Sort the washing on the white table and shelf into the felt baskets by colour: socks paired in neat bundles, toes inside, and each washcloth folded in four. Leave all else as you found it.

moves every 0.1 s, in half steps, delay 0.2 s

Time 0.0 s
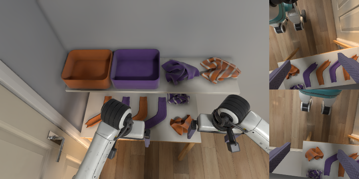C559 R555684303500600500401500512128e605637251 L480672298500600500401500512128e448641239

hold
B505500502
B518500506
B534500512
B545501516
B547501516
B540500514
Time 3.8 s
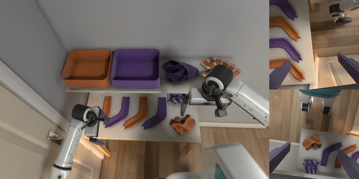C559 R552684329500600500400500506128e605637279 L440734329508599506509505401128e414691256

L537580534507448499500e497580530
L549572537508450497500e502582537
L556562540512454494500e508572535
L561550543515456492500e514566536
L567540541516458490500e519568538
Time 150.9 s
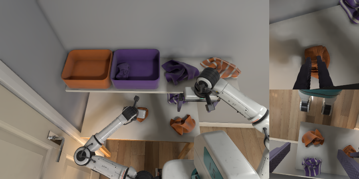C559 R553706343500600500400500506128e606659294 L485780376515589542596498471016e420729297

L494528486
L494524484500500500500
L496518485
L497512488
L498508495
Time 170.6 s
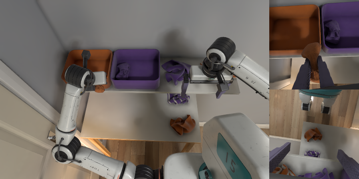C559 R553672343500600500400500506128e606625294 L443674372498588548600499505018e422671294

L490496575
L491498573
L491508569
L491522565499500502500
L493540556
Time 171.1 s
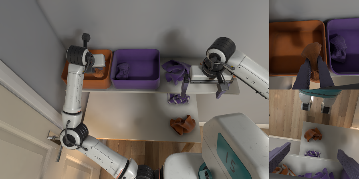C559 R553672343500600500400500506128e606625294 L441675392498588548600499505018e430666306

L497554547497498501500
L496564536
L497566525500500500500e488524501
L498564514e483526494
L500556509e484524492
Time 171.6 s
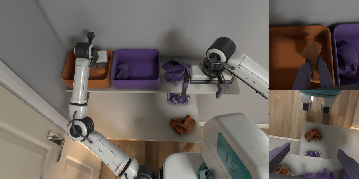C559 R553672344500600500400500506128e606625294 L439690404497589545600500505018e432670311

L499544506e488516492
L500532504
L499516502
L500504500
hold
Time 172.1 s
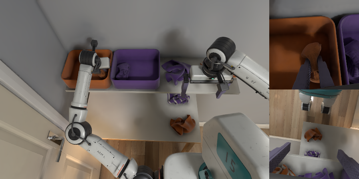C559 R553672343500600500400500506128e606625294 L439701406498589546600500505018e429674309

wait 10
L500502500500500500508
L499504502500500500525
L497502501
L498500499
hold
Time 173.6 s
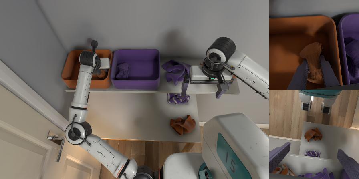C559 R553672343500600500400500506128e606625294 L439701406498589546600500505043e429675309

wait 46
L500500500500500500511
hold
hold
hold
hold
hold
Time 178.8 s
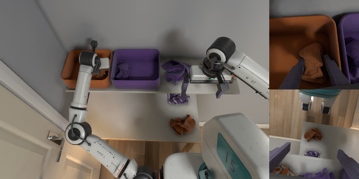C559 R553672343500600500400500506128e606625294 L439701406498589546600500505054e429675309

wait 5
L499488497
L499474493
L500460491
L497452488
L497450483
L499452479
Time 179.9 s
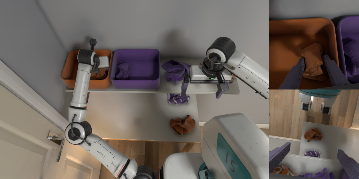C559 R553672343500600500400500506128e606625294 L439694404498589546600500505054e430671309

L498452477
L497454474
L498460477
L499466479
L499472484
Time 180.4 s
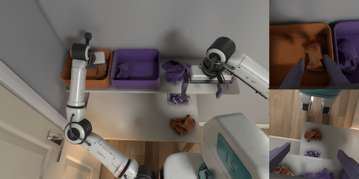C559 R553672343500600500400500506128e606625294 L438681398498589546600500505054e431667308

L499480488
L501490494
hold
hold
hold
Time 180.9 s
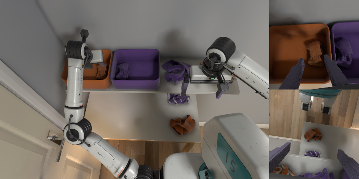C559 R553672343500600500400500506128e606625294 L438675395498589546600500505054e432665307

B495500500
B483500500
B469500500
B463500500
B467500500
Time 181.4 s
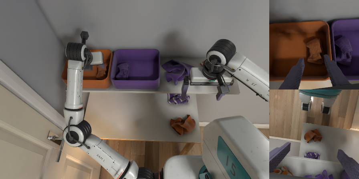C559 R552672337500600500400500506128e605625288 L437676388498589545600500505054e432665301

B481500500
hold
hold
hold
hold
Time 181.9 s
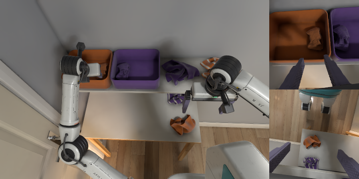C559 R552672328500600500400500506128e605625278 L437676379498589546600500505054e431665291

hold
hold
L501502498
L509508482500502496500
L516516463500504491495
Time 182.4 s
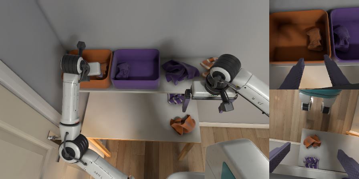C559 R552672328500600500400500506128e605625278 L437676379498589546600500505054e431665291

L523526444499506488500
L530532433498506486491
L535534428497506483500
L537536429497508483500
L542550449495508482500
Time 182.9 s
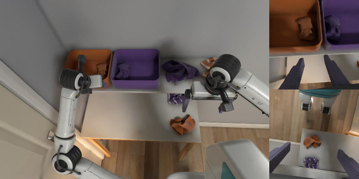C559 R552672327500600500400500506128e605625278 L444683363510589545599489500045e421674280

L549562473496508480500
L552570485495508482500
L552570489495506482497
L552570489496506480500
L552570489498508481500
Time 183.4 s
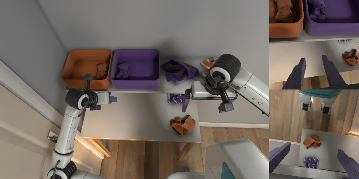C559 R552672327500600500400500506128e605625278 L457700355527587541596473494042e415685271

L552570489497508483500
L552570489495506482500
L551570491496506480500
L549568490498506481497
L550568489497506483500
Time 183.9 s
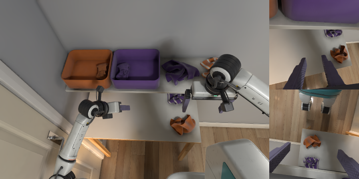C559 R552672327500600500400500506128e605625278 L471720352544582536589456490042e413691263

L552570489497506483500
L551568491497506483500
L551568491497508483500
L555566496495512482500
L558562504493514483500
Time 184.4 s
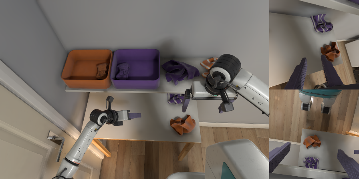C559 R552672327500600500400500506128e605625278 L486739349559574530580442486039e413694261

Re500500500 L561560507491516482500e512498557
L562560505491516482500
L559558506493516483500
L560562505493516483500
L560560505493516483500
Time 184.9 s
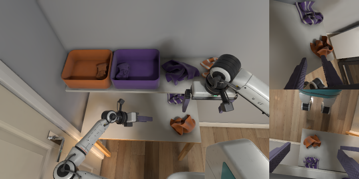C559 R552672327500600500400500506128e605625278 L503756351575565514566428480039e417695277

L558558504493516483500
L554552504494514486500
L545544504494512488500
L534534503496508489500
L526526501497506492500
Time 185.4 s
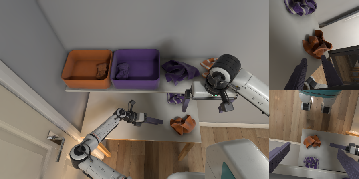C559 R552672327500600500400500506128e605625278 L518771352585553498551417477039e426704294

L513514502497504496500
L504504502
hold
hold
L503502499507504499500
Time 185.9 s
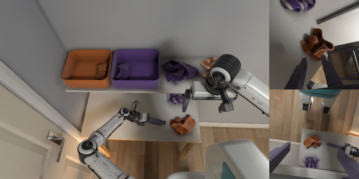C559 R552672327500600500400500506128e605625278 L522775352587550495547415477039e430708297

L504502500515510496497
L509502500521514494500
L512504499524518492500
L512506499527520491500
L512504499529520492500
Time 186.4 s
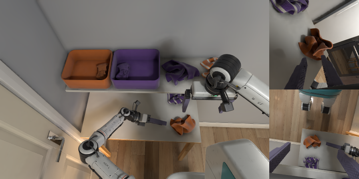C559 R552672327500600500400500506128e605625278 L523775352588547493541418460036e431711298

L512504499529520492500
L512504499529520492497
L512506499526520493500
L512504499526520493500
L512506499529518492500
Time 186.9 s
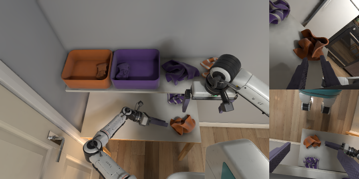C559 R552672327500600500400500506128e605625278 L527777352590543487524430433033e434716300

L512506499529518492500e514510511
L510506498528520493500
L511504501528520493497
L514506498524518492500
L517508497521514494500
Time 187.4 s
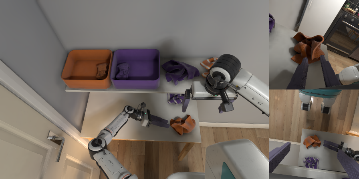C559 R552672327500600500400500506128e605625278 L530778352590540481504450413033e439719303

L524510496512508497500
L532514493
L531514491
L529512492
L520510496
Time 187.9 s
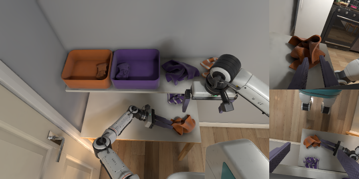C559 R552672327500600500400500506128e605625278 L537781350590539479496459409030e443723305

L514508498
L508504497
hold
hold
hold
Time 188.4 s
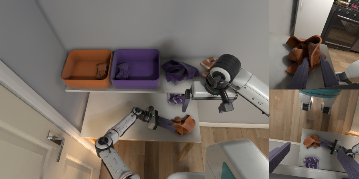C559 R552672327500600500400500506128e605625278 L540783349590539479497459409030e444724305

L500500500500500500490
hold
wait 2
L500500500500500500492
hold
hold
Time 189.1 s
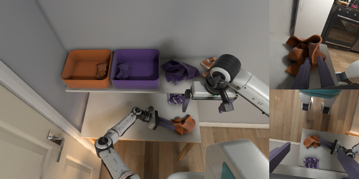C559 R552672327500600500400500506128e605625278 L540783349590539479497459409012e444724305

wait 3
L500500500500500500497
L500500500500500500507
hold
L500500500500500500497
hold
L500500500500500500497
hold
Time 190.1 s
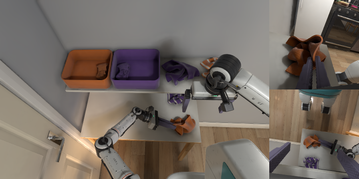C559 R552672327500600500400500506128e605625278 L540783349590539479497459409009e444724305

hold
L500500500500500500497
hold
hold
L500500500500500500507
L500500500500500500507
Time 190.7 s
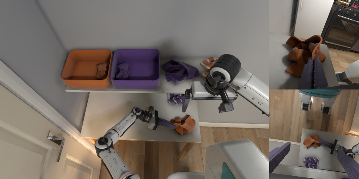C559 R552672327500600500400500506128e605625278 L540783349590539479497459409003e444724305

hold
hold
hold
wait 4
R509510500501508503497e521500503 L496494500504502502500
R517522502502516505492e542500505 L491486500510502503500
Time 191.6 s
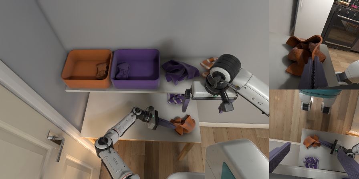C559 R552672327500600500400500506128e605625278 L540783349590539479497459409003e444724305

R526530501501522507500e555498498 L489478499517502506500
R532536502502528510486e564500496 L485476499522502506500
R535540501502530510500e571506496 L483474498522504506500
R535542501502530510495e570510498 L483472498522504506500
R534542503502530510500e569514500 L483472498521504508500
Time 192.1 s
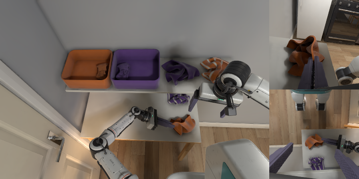C559 R559680328493600503404493528114e620626278 L537777349587547484496474404003e438718303

R534540503502530510495e567518499 L482474500521504508500
R534540503502530510500e565522498 L482474500522504506500
R534540503502530510494e563524497 L483472498522504506500
R534540503502530510500e562526497 L481470498518504509500
R534540503502530510495e559528493 L479470497515502510500
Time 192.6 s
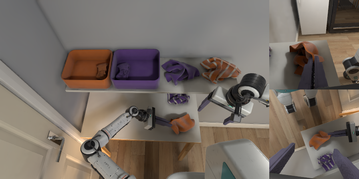C559 R569692329484598508418483554098e639631278 L532769349583555492494494400003e431711298

R536542504502530510500e554526489 L477468498514500513500
R534540503502530510496e553526488 L475468497510498516500
R526540501501528512500e549532495 L474466494507498517500
R517542502498526513497e545536499 L474466494507500517500
R500542504497526516500 L473466496507500517500
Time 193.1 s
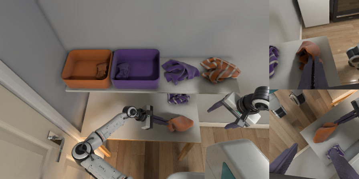C559 R577703330477596515439474575089e654639276 L525760347575566499495505400003e425702293

R487540505495524520497 L473466496507498517500
R482540505495522520500 L471464495507498517500
R482540505494524522497 L471464495507498517500
R482540505494524522500 L473464496507498517500
R482542505492522521500 L474464494509498518500
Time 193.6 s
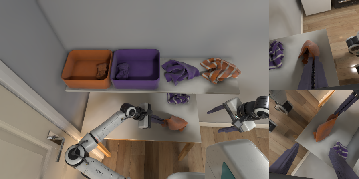C559 R575715331464592518464469588080e661646277 L517751346563578506495511401003e422695289

R482542505494522522500 L473464496509500518500e497472492
R484542506494524522495 L473464496507500517500
R483540507495524520500e517528511 L473464496507498517500
R483540507495522520497e519538516 L473464496507498517500
R483540507494522522500e518536513 L477464498507498519500
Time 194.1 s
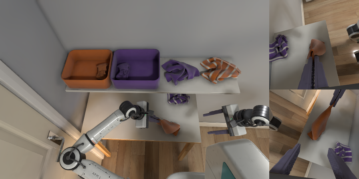C559 R570727332451584522491470595075e665652279 L510741345549586513494519402003e421689286

R484540506494524522497e514534511 L483464498506496521500
R484540506494524522500e512532512 L487462500505496522500
R483540507494524522497e508532515 L488462501503494521500
R483540507494524522500e507534517 L488462503503494521500
R484540506492524521500e509544518 L488460503503496521500
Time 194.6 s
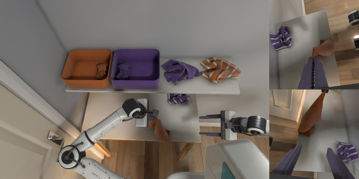C559 R565738334440574530518477596066e668662283 L505730345531593519494522403003e424682289

R486540506492522521500e515564519 L488460503503496521500
R486538506495522520495e522586515 L488460503505494522500
R485538508495524520500e524598510 L488460501505494522500
R487538509494524522500e515598505 L487462500503494521500
R489534510495522520500e508586502 L488464503503496521500
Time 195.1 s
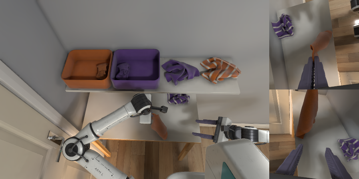C559 R560749336434564539542489590061e672681287 L501719345509597524494525403003e430673295

R489530508497520516497e505574498 L490470502503496517500e516482512
R491524505498516514500 L491476500503496512500e519482511
R494516504497510510500 L494482499502498510500e514482507
R499508502500506504500 L498490499501500507500
hold
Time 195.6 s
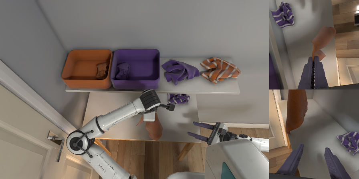C559 R558757337432556547557500582058e674699287 L498711345494596526494526404003e436666299

R500500500500500500500
hold
hold
hold
hold
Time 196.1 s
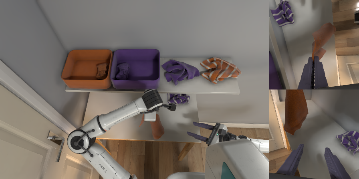C559 R558757338432556548558500582058e674700287 L498711345493596526493526404003e437666299

hold
hold
hold
hold
hold
